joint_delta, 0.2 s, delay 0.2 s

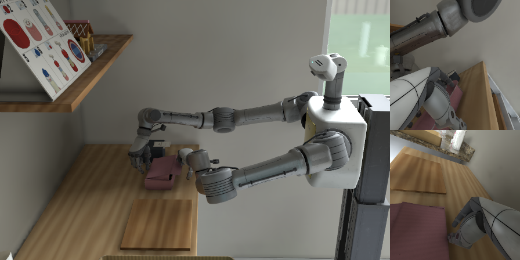R joints 71 22 -33 49 74 -81 -28, 802 -109 901, -19 -2 -98, 51 85 -11, 7, tips 16 34 134, 17 68 136, 7 47 80, -11 43 71. L joints 73 33 -91 98 -1 -19 84, 626 -156 894, 23 -43 -87, -42 77 -48, 61, tips 10 1 134, 17 -104 135, 7 -47 80, -10 -44 71. Torso joints 669. Base. Camera 402 1596 1784, 10 -92 -37, -99 -10 -1

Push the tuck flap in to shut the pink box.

R485504499534494483557501t500499500i500500500m500500500r500500500 L500500500499501500500499t500500500i499501501m500500500r500500500 B500500500
